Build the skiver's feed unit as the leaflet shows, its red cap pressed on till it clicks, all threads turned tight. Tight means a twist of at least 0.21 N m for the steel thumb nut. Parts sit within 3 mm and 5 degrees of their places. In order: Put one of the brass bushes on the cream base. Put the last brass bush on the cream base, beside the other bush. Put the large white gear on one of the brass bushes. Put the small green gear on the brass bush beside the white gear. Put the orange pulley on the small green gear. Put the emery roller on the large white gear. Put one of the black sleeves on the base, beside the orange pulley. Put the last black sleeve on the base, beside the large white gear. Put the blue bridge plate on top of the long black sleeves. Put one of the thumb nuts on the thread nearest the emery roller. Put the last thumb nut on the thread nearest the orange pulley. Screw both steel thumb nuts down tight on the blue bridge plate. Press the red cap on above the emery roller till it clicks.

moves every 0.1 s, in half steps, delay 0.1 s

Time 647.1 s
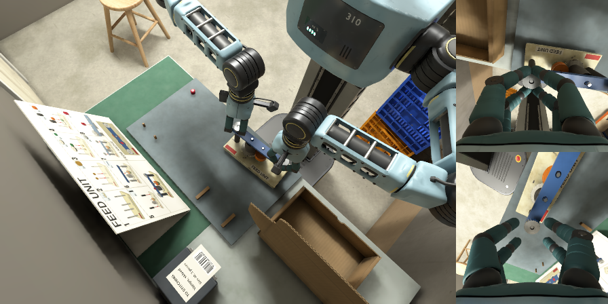C566 R507672354500600500474500403037t519473631i519527631m481527631r481473631e465615418 L536677327500600500417500556000t519506631i519491630m481491631r481507631e601617287

R500508503t500505500i500496500m500495500r500505500
R501518501
R501528501t500505500i500496500r500505500
R501530501t500505500i500496500m500495500r500505500
R500522503i500496500
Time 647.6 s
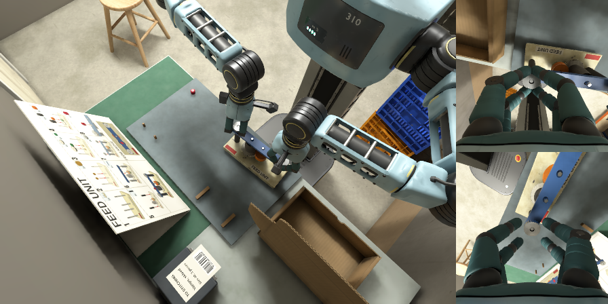C566 R507674354500600500474500403029t519478631i519523631m481523631r481477631e465616418 L536677327500600500417500556000t519506631i519491630m481491631r481507631e601617287

R500512503t500504499i500494499m500494499r500507498
Rt500514495i500478492m500478492r500523491
Rt500504499i500494498m500494498r500507498
Rt500497502i500503502m500504502r500495502
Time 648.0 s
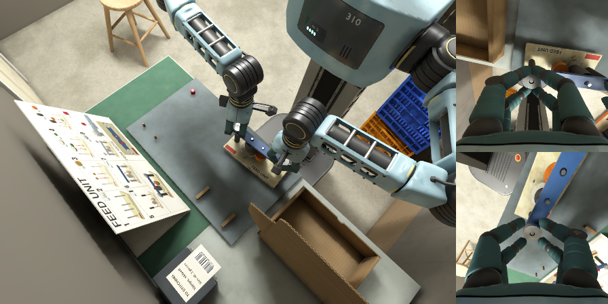C566 R507677354500600500474500403006t519488629i519511628m481510628r481491628e465617418 L536677327500600500417500556000t519506631i519491630m481491631r481507631e601617287

Rt500492503i500510504m500511504r500488504
Rt500501502i500506503m500501503r500494503 Lt500494497i500510496m500510495r500490495
Ri500502501m500497501r500498501 Lt500492496i500512494m500512494r500488494
Rt500505500m500494500
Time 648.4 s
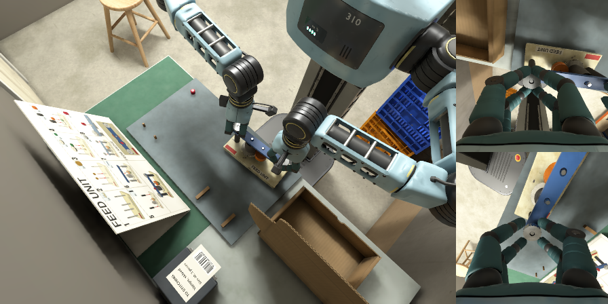C566 R507677354500600500474500403018t519483631i519517631m481517631r481482631e465617418 L536677327500600500417500556000t519506631i519492630m481492631r481507631e601617287

Rt500506500m500494500 Li500511495
Rt500506500m500494500 Lt499495498
Rt500506500m500494500
Rt500506500m500493500
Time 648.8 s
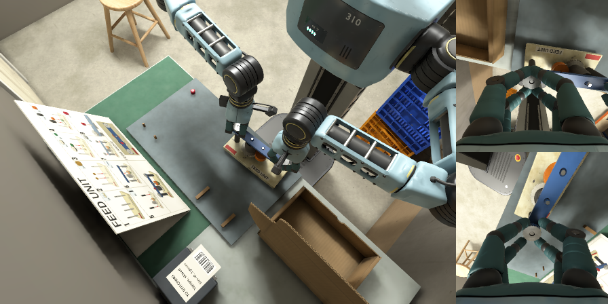C566 R507677354500600500474500403011t519490632i519518631m481511632r481483631e465617418 L536677327500600500417500556000t520503629i519494630m481493630r481506630e601617287

Rt500505498i500493498m500493497r500507498
Rt500508496i500488496m500488494r500513496
Rt500510495i500484495m500484492r500516495
R501498501500526500500e501492496 L500498503500514500500
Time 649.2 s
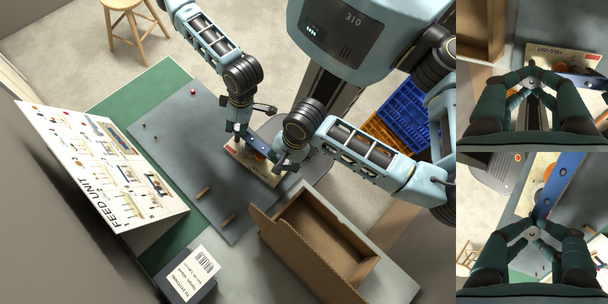C566 R506677354500600500474500403002t519495631i519513630m481507632r481488630e465617418 L536677327500600500417500556000t519502629i519494630m481493630r481506630e601617287

R501498501500570500500 L500498503500540500500e497496500
R503498503500614500500 L500498503500566500500
R503498503500638500500 L500498503500582500500
R503498503500648500500 L500498503499586501500
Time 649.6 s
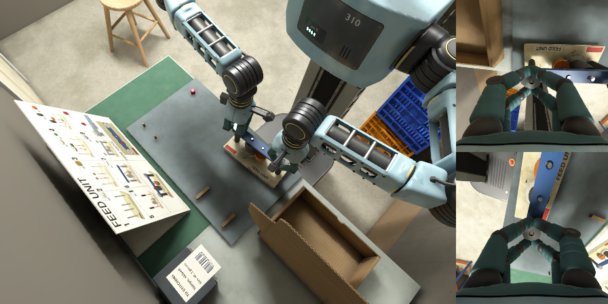C566 R506677354500600500447500415000t520496630i519509629m481505631r481492629e465616418 L536677327500600500428500569000t519502629i519494630m481493630r481506630e601617287

R503498503500650500500 L501498501499588501500
R501498501500650500500 L501498501499588501500
R501496501500650500500 L500498503500588500500
R501496501500650500500 L500498503500588500500
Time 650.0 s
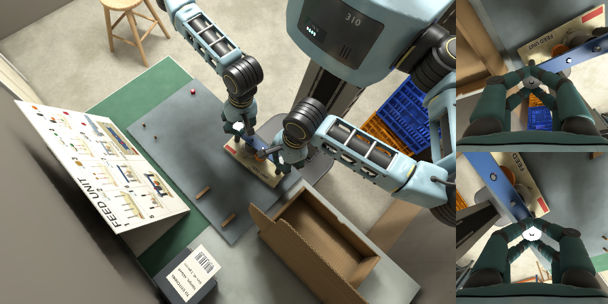C566 R506677354500600500400500493000t520496630i519509629m481505631r481492629e465618418 L536677327500600500475500597000t519502629i519494630m481493630r481506630e601617287

R501498501500650500500 L500498503500586500500e497492500
R501498501500650500500 L500498503500586500500
R501498501500650500500 L500496503500588500500
R501496501500650500500 L500498503500588500500
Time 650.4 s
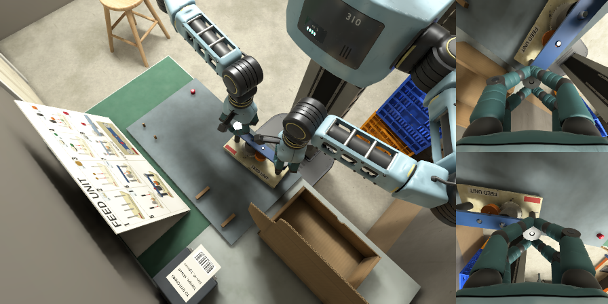C566 R507677354500600500422500562000t520497630i519509629m481505631r481492629e465619418 L537677327500600500517500599000t519502629i519494630m481493630r481506630e601616287

R501496501500650500500 L499498501500588500500
R501496501500652500500 L499498501500588500500
R501498501500650500500 L500496503500588500500
R501498501501650501500 L500496503500586500500
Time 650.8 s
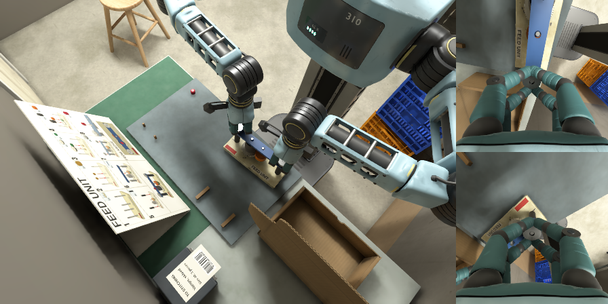C566 R507677354500600500506500600000t520497630i519509629m481505631r481492629e465621418 L536677327500600500567500574000t519502629i519494629m481493630r481506630e601616287

R501496501501650501500e501502496 L500496503499586501500
R501496501500650500500 L500498503499586501500e497492500
R501496501500650500500 L500498503500588500500
R500496503500650500500 L500496503500588500500
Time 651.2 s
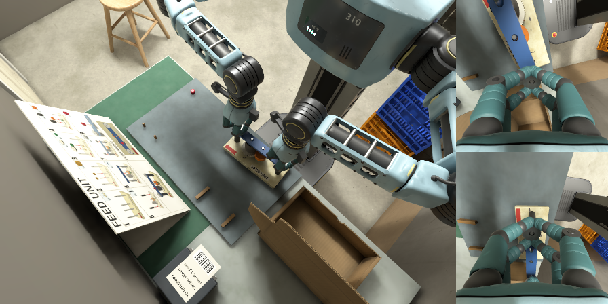C566 R507677354500600500579500562000t520496630i519509629m481505631r481492629e465621418 L537677327500600500594500534000t519502629i519494629m481493630r481506630e601615287

R500496503500650500500 L500496503500588500500
R500496503500650500500 L500496503500588500500
R500496503500650500500 L500496503500588500500
R500496503500626500500 L500496503500572500500
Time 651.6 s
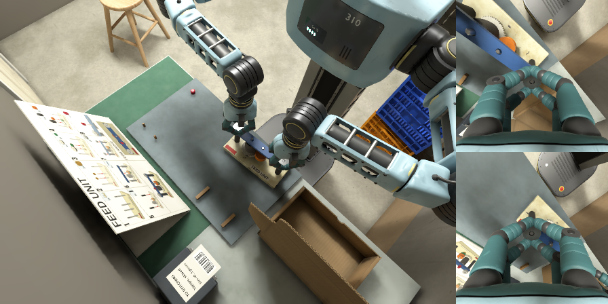C566 R507677354500600500598500482000t520496630i519509629m481505631r481492629e466623418 L536677327500600500599500485000t520502629i519494629m481493630r481506630e601615287

R503496503500580500500 L500496503500546500500
hold
hold
hold
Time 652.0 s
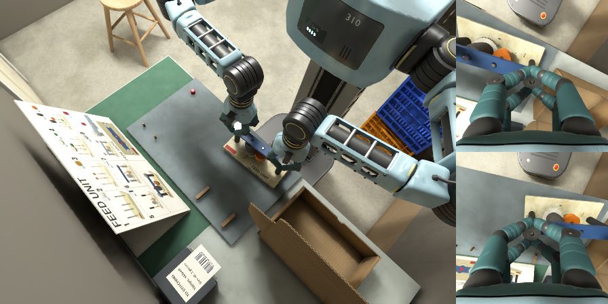C566 R507677354500600500580500441000t520496630i519509629m481504631r481492629e466624418 L536677327500600500591500460000t520502629i519494629m481493630r481506630e601615287

hold
L500498503
Rt499502498i500496498m500494496r500504498 Lt499501499i500504498m500505497r500494497
Rt499493500i500504500m500505499r500496500 Lt499510501i500494500m500496500r500504500
Rt499486501i500509502m500513501r500490502 Lt499515502i500488502m500489501r500511501
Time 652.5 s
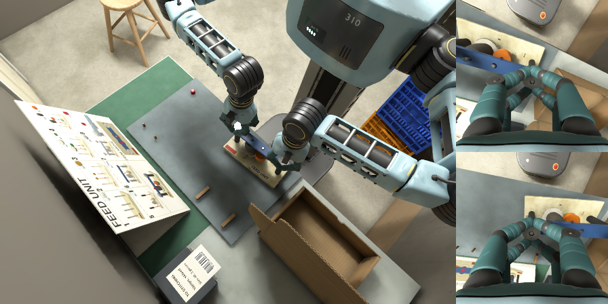C566 R507677354500600500580500440000t520495630i519509629m481505631r481491629e466624418 L536677327500600500591500459000t520504629i519494629m481493630r481507630e601615287

R500496503t499486501i500510502m500514501r500490502 Lt499515502i500487502m500488501r500512501
Rt499488501m500514501r500490502 Lt499512502i500488502m500488502r500512501
R500500503t499495500m500507500r500495501 Lt500505500i500494500m500495500r500507500
Rt500499500i500501500m500502500r500499500 Lt500501500i500498500m500499500r500501500
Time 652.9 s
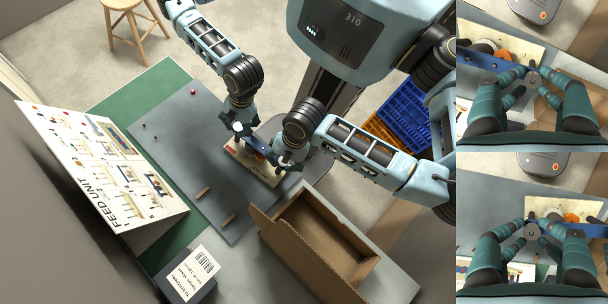C566 R507677354500600500580500440021t519480631i519518631m481519631r481481631e466624418 L536677328500600500591500459022t518520631i519481631m481481631r481519631e600615287

R501500501500494500500t500502500m500499500 L501498501500492500500t500498500i500501500
R501500501500454500500 L501498501500452500500
R501500501500406500500 L501498501500404500500
R500500503500370500500m500499500e499486499 L501500501500368500500e500500500
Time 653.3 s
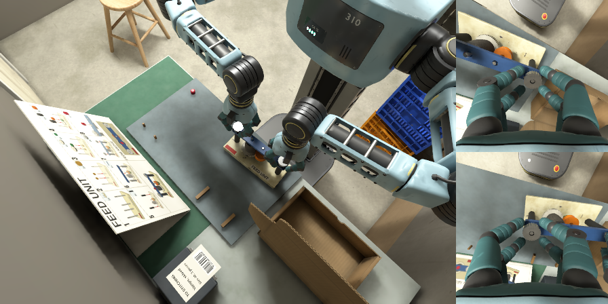C566 R507677354500600500591500458021t519481631i519519631m481519631r481481631e466624418 L536677327500600500598500480021t519519631i519481631m481481631r481519631e601615287

R500498503500354500500 L501500501500352500500
R500498503500350500500 L500498503500348500500
R501498501500348500500 L500498503500346500500
R501500501499346501500 L500498503500346500500
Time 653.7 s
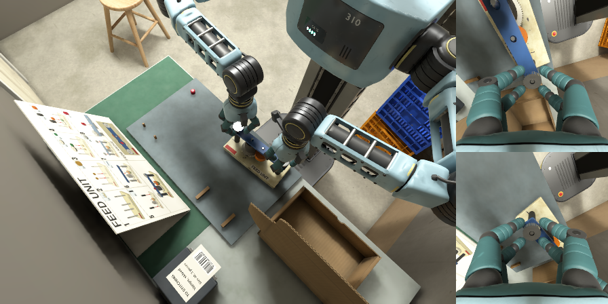C566 R506677354500600500592500539021t519482631i519519631m481519631r481481631e465622418 L536677327500600500580500560021t519519631i519481631m481481631r481519631e601615287

R501500501500346500500 L501500501500346500500e500500500
R501500501500348500500 L501500501500346500500
R501498501500348500500 L501500501500346500500
R501498501500348500500 L501498501500346500500
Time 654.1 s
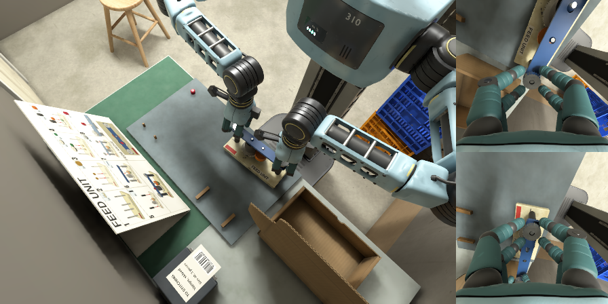C566 R507677354500600501540500592021t519482631i519519631m481519631r481481631e465621418 L536677327500600500516500599021t519519631i519481631m481481631r481519631e601616287

R500498503499348499500 L501498501500346500500
R500500503500348500500 L503498503499346499500
R502500504500348500500 L503500503499346499500e497500500
R503500503500348500500e500488497 L500500503499346499500
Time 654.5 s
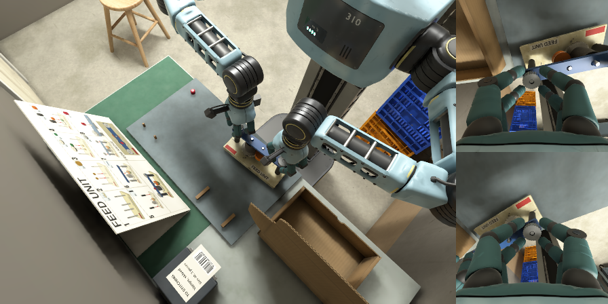C566 R506677354500600500457500590021t519482631i519519631m481519631r481481631e465620418 L536677327500600501435500576021t519519631i519481631m481481631r481519631e601617287

R501498501499348499500 L500500503499346501500
R501498501499348499500 L501498501500346500500
R500498503500348500500 L501500501500346500500
R500500503500346500500 L501500501500346500500
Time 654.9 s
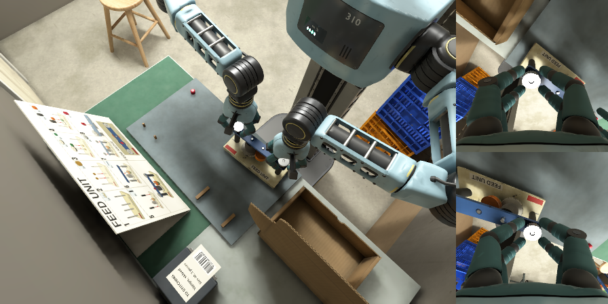C566 R507677354500600500403500526021t519482631i519519631m481519631r481481631e465618418 L536677327500600500400500499021t519519631i519481631m481481631r481519631e601617287

R501500501500346500500 L500500503500346500500
R501500501500348500500 L500498503500346500500
R501500501500348500500 L500498503500346500500e497500500
R501498501500348500500 L501500501500346500500
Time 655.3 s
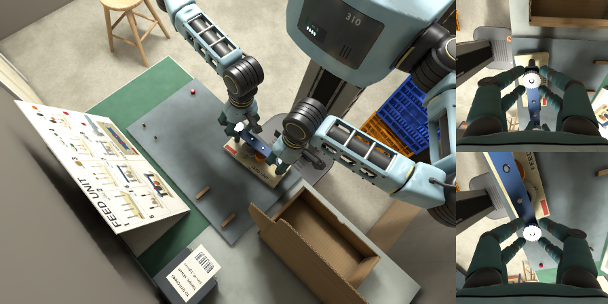C566 R507677354500600500424500434021t519482631i519519631m481519631r481481631e465617418 L536677327499600500445500416021t519519631i519481631m481481631r481519631e601619287

R501498501500348500500 L501500501500346500500
R501498501500348500500 L501500501500346500500
R500500503500356500500 L501498501500354500500
R500500503500394500500 L501498501500394500500
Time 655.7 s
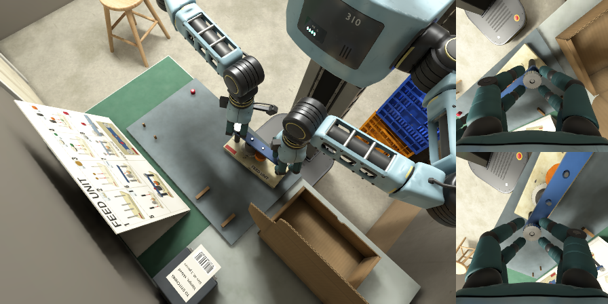C566 R507677354499600500490500401021t519482631i519519631m481519631r481481631e465617417 L536677327500600500518500402021t519519631i519481631m481481631r481519631e601619287

hold
hold
hold
hold
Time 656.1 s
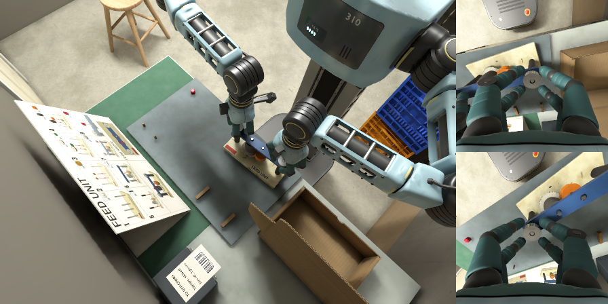C566 R507677354500600500525500403021t519482631i519519631m481519631r481481631e465617418 L536677327500600500551500414021t519519631i519481631m481481631r481519631e601620287

L500500503500500500500
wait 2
Rt500506500i500495500m500495500r500505500 Lt500494500i500506500m500505500r500495500
hold
Rt500506500i500495500m500495500r500505500 Lt500494500r500495500
Rt500506500i500495500m500495500r500505500 Lt500494500i500506500m500505500r500495500
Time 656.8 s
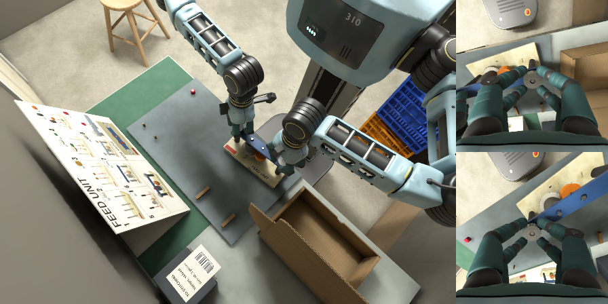C566 R507677354500600500525500403012t519487631i519515631m481515631r481485631e465617418 L536677327500600500551500414011t519514631i519486631m481485631r481515631e601620287

Rt500506500i500495500m500495500r500505500 Lt500498500i500506500m500505500r500495500
Rt500506500i500495500m500495500r500505500 Lt500500499i500506500m500505500r500495500
Rt500505500i500495500m500494500r500505500 Li500500499m500505500r500495500
Ri500495500m500494500r500501500 Li500499499m500505500r500494500
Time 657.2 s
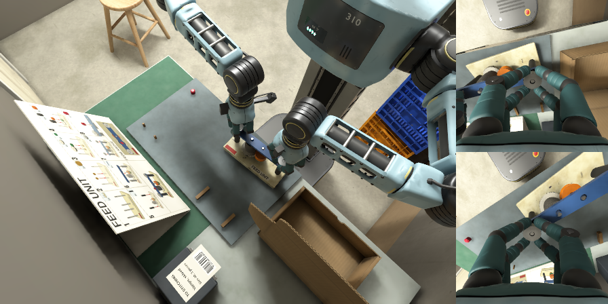C566 R507677354499600500525500403001t519492632i519510631m481511632r481489632e465617418 L536677327500600500551500414005t519512631i519490632m481490631r481510631e601620287

Rt500503499i500498499m500497499r500502499 Lm500505500r500494499
Rt500506497i500494497m500493496r500507497 Lt500498500i500505499m500502499r500497499
Rt500509496i500489495m500488494r500512495 Lt500495498i500510497m500507496r500493496
Rt500510495i500486493m500486493r500515493 Lt500494498i500511496m500508495r500491495
R501498501500524500500i500487494e499496501 L503498503500526500500t500494498i500511496m500509496
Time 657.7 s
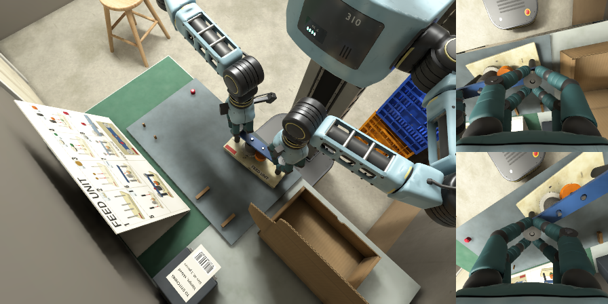C566 R507677354500600500525500403000t519495631i519509631m481508631r481491631e465617418 L536677327500600500551500414004t519512631i519491631m481493631r481508631e601620287

R501498501500570500500i500487494m500487494 L501498501500572500500r500491496
R501498501500614500500 L501498501500616500500m500507497
R501498501500640500500 L501498501500642500500
R501498501500650500500 L501498501500650500500t500495498i500511495m500509496r500490495e497492500
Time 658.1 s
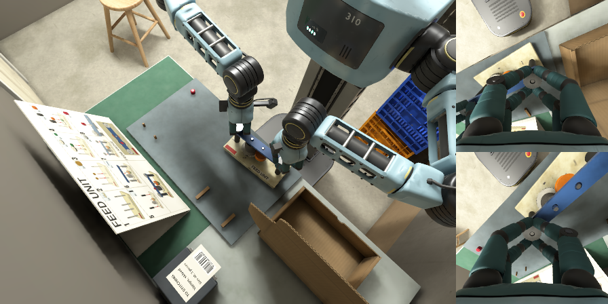C566 R506677354500600500495500400000t520496631i519508631m481507631r481493630e465617418 L536677327500600500523500403001t519510630i519492631m481494630r481507631e601620287

R501498501500652500500 L501498501500652500500t500494498i500512495m500510496r500488495
R501498501499652501500e499498501 L501498501500654500500t500493497i500513494m500511495r500487494
R501498501499652501500 L501498501499654501500
R501498501499652501500 L501498501499654501500i500514494e496492502
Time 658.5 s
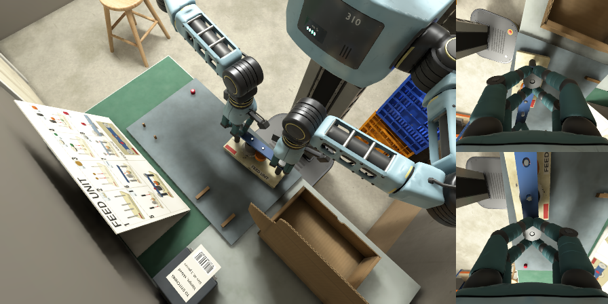C566 R507677354500600501422500437000t520496631i519508631m481507630r481493630e465618418 L536677328500600500442500419000t519509630i519492631m481494630r481507631e601619287

R501496501500654500500 L500498503499654501500
R501498501500654500500 L499498501500654500500
R501498501500652500500 L499498501500654500500
R501498501500652500500 L499498501500654500500
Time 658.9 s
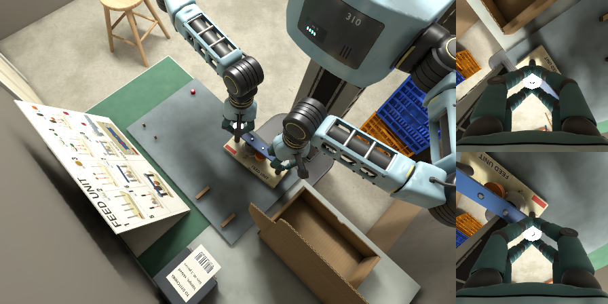C566 R507677354500600500402500519000t520496631i519508631m481507631r481493630e465618418 L537677327500600500400500492000t519508630i519493631m481494630r481506631e601618287

R500498503500652500500 L500498503500654500500e499488499
R500496503500652500500 L500496503500654500500
R500496503499652501500 L500496503501654501500
R501496501500652500500 L499496504501654501500
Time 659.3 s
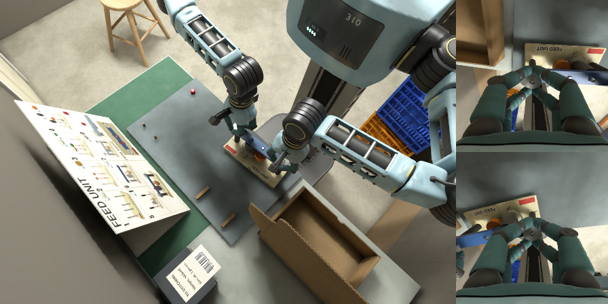C566 R507677354500600500450500587000t520496631i519508631m481507631r481493630e465619418 L537677327500600500430500571000t519508630i519494631m481494630r481506631e601616287

R503498503500654500500 L499498504501654501500
R503498503500654500500e500502500 L499498504500654500500
R502496504500652500500 L499496504499656501500
R503496503500652500500 L499496504499656501500
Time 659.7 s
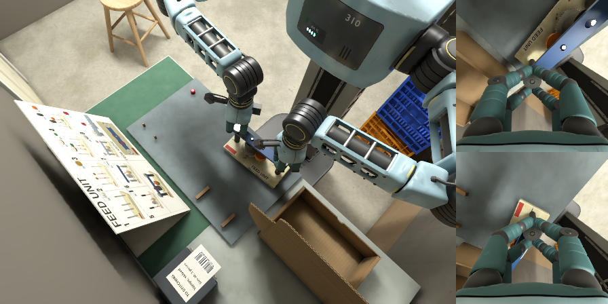C566 R506677354500600500534500594000t520496631i519508631m481507631r481493630e465621418 L537677327500600500509500600000t520508629i519494631m481494630r481506631e601616287

R503496503500652500500 L500496506500654500500
R503496503500652500500 L500496506500654500500e499490499
R503496503500652500500 L500496506500654500500
R503496503500652500500 L502496504500654500500
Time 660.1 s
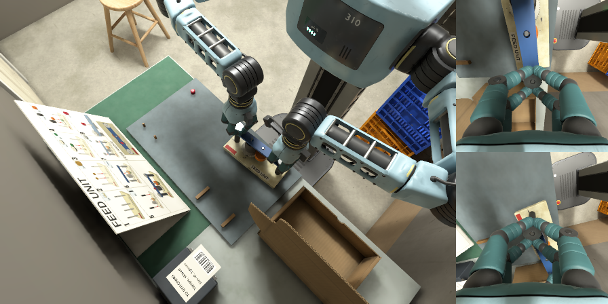C566 R506677354500600500597500526000t520496631i519508631m481507631r481493630e465622418 L536677327500600500588500548000t520508629i519494631m481494630r481506631e601615287

R503496503500652500500 L502496504500654500500
R501496501500628500500 L502496504500628500500m500512494r500487494
R501496501500582500500 L502496504500582500500
hold
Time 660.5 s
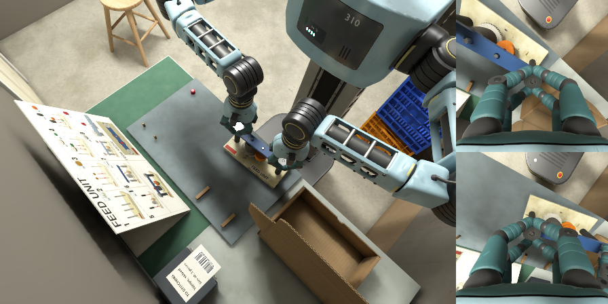C566 R506677354500600500589500455000t520496631i519508631m481507631r481493630e466624418 L536677327500600500597500476000t520508629i519495631m481494630r481507631e601615287

hold
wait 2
R503494503m500489494r500511495 L503494503t499495498i500511494m500511495
R503490503t499503498i500493497m500494497r500506497 L503492503t499499499i500506496m500506497r500493496
Rt499493499i500503499m500504499r500496499 Lt499506501i500495499m500495500r500503499
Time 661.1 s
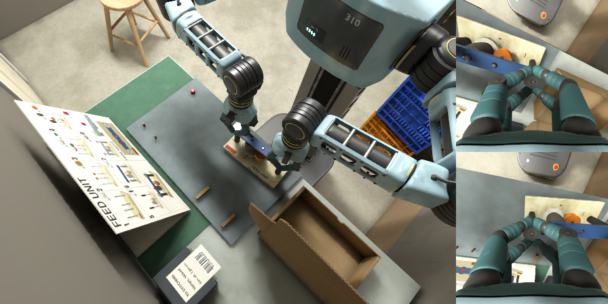C566 R506677354500600500580500441000t520496631i519508631m481507631r481493630e466624418 L536677327500600500592500460000t520508629i519495631m481494630r481507631e601615287

R503492503499492501500t499487500i500510500m500511500r500489500 L503492503500494500500t499510501i500488500m500488500r500511500
R503494503499452501500t499487500i500511500m500512500r500489500 L503492503500452500500t499510501i500487500m500487500r500512500
R500498503500406500500t499489501i500510501m500510501r500490501e499486499 L503496503500406500500t499508501i500488501m500489500r500511500
R499500501500370500500t499496501i500505501m500504501r500496501 L501502501500368500500t500503500i500495500m500495500e496500502
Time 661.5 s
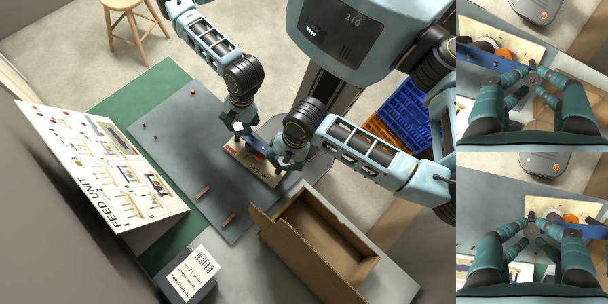C566 R507676354499600500587500452017t519483631i519516631m481516630r481484630e466623418 L536676328500600500596500472017t519517631i519484631m481484631r481516631e601615287

R499500501500354500500i500501500 L500502500500352500500i500499500m500499500r500502500
R500500503500350500500t500501500 L500500500500348500500t500499500i500501500r500499500
R503500503500348500500 L500500503500346500500
R503500503500348500500 L502500504500346500500
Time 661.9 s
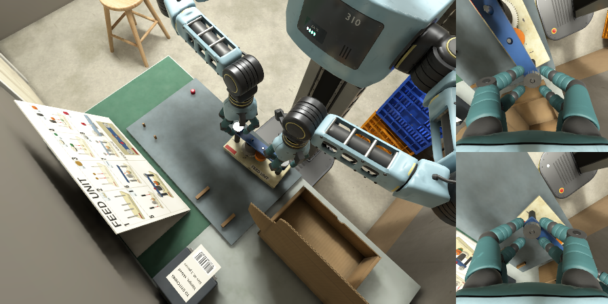C566 R506676354500600500598500519022t518481631i519519631m481519631r481481631e465621418 L536677327500600500591500542022t518519631i519481631m481481631r481520631e601615287

R501500501500348500500 L501500501500346500500e500504500
R501500501500348500500 L501500501500346500500
R501500501500346500500 L501500501500346500500
R500500503499346501500 L501500501500346500500
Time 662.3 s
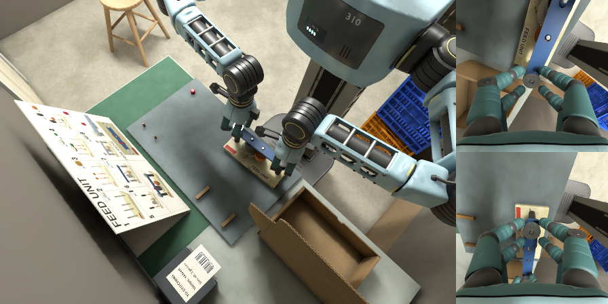C566 R507677354500600500549500587021t518481631i519518631m481519631r481481631e465620418 L536677327500600500527500596021t518519631i519481631m481481631r481519631e601616287

R500500503499348501500 L501500501499348501500e500500500
R500500503500348500500 L501500501499348501500
R501500501500348500500 L500500503500346500500
R501500501500348500500 L500498503500346500500
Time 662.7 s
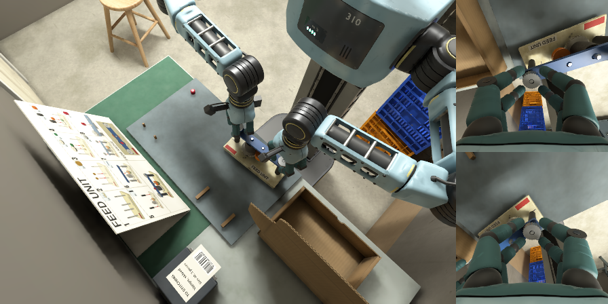C566 R507677354500600500466500594021t518481631i519518631m481519631r481481631e465619418 L536677327500600500444500583021t518519631i519481631m481481631r481519631e601616287

R501500501500348500500 L501500501500346500500
R501500501500348500500 L501500501500346500500e500502500
R501500501500348500500 L501500501500346500500
R501500501500348500500 L500500503500346500500
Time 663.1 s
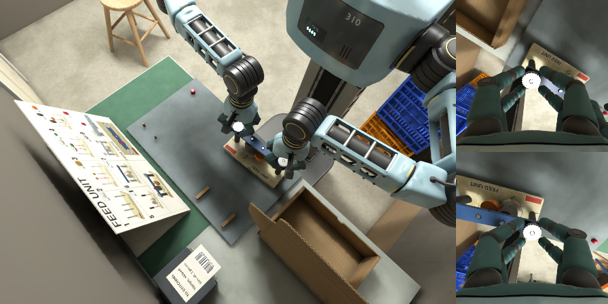C566 R507677354500600500406500535021t518481631i519518631m481519631r481481631e465619418 L536677327500600500401500510021t518519631i519481631m481481631r481519631e601617287

R500500503500348500500 L500500503500346500500
R500500503500346500500 L500500503500346500500
R500500503500346500500e499490501 L501498501500348500500e500506500
R501500501500348500500 L503500503500348500500
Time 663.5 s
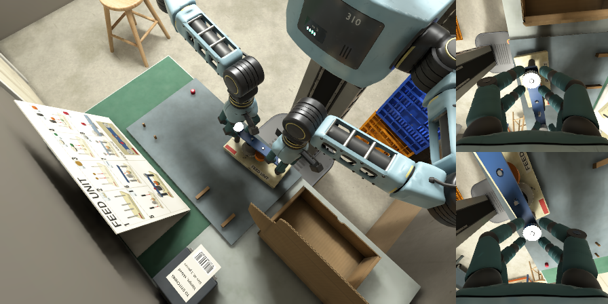C566 R507677354500600500412500452021t518481631i519518631m481519631r481481631e465618418 L536677327499600500428500430021t518519631i519481631m481481631r481519631e601618287

R501500501500348500500 L503500503500346500500
R501498501500348500500 L501500501500346500500e496502502
R500500503500356500500 L501500501500354500500
R500500503500396500500 L500500503500394500500
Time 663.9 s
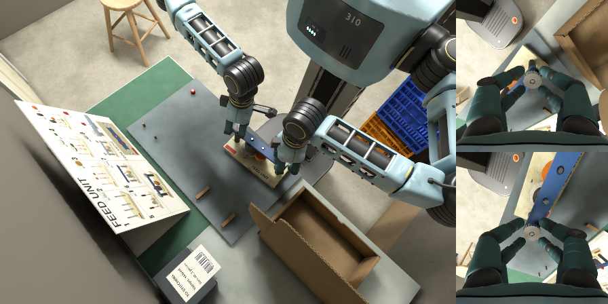C566 R507677354499600500480500402021t518481631i519518631m481519631r481481631e465617418 L536677328500600500507500400021t518519631i519481631m481481631r481519631e601619287

R500500503500442500500 L500500503
hold
L501498501
hold
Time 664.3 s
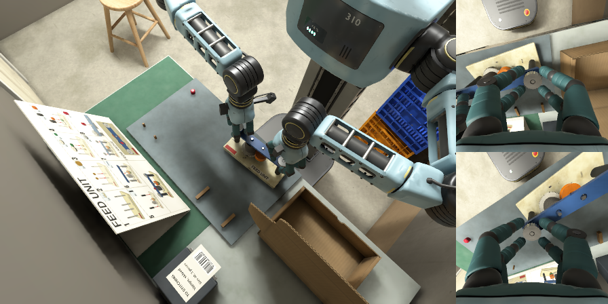C566 R506677354500600500526500403021t518481631i519518631m481519631r481481631e465616418 L536677328500600500551500414021t518519631i519481631m481481631r481519631e601619287

hold
hold
Rt500505500i500495500m500494500r500506500 Lt500496500i500504500m500504500r500496500
hold
Rt500505500m500494500 Lt500496500i500504500r500496500
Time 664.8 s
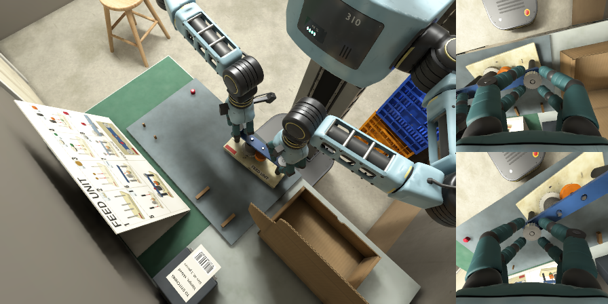C566 R506677354500600500526500403015t518485631i519516631m481515631r481484631e465616418 L536677328500600500551500414016t518516631i519484631m481483631r481516631e601619287

Rt500505500i500495500m500494500r500506500 Lt500496500i500504500m500504500r500496500
Rt500505500i500495500m500494500r500506500 Lt500496500i500504500r500496500
Rt500505500i500495500m500494500r500506500 Lt500496500i500504500m500504500r500496500
Ri500495500m500499500r500506500 Lt500495500i500504500m500504500r500496500
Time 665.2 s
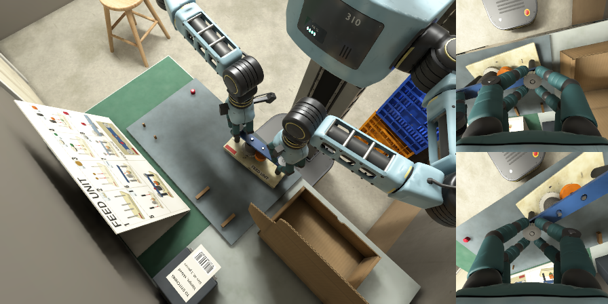C566 R506677354500600500526500403006t518489631i519511631m481510632r481489632e465616418 L536677327500600500551500414008t518512631i519487631m481487631r481513631e601619287

Rt500500499i500495500r500506499 Lt500501500i500504500r500496500
Ri500494500m500500499 Li500504500m500504500r500496500
Rt500504499i500497499m500494498r500505498 Lt500502500i500505500m500504500r500495500
Rt500507498i500493496m500489496r500509496 Li500505500m500504500r500495500
